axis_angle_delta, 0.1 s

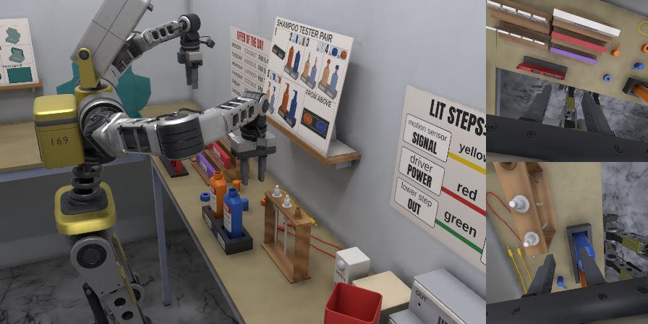R 405 -306 228, 0 0 -100, -100 -9 0, 39. L 389 252 352, 0 0 -100, 7 -100 0, 48. Base. Camera -17 -1375 793, 31 86 -41, 94 -35 0

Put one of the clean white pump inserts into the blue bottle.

right position: 3.7 -4.8 1.8; rotation: -0.98 -0.19 0.07 0.3
left position: 0.0 0.0 0.0
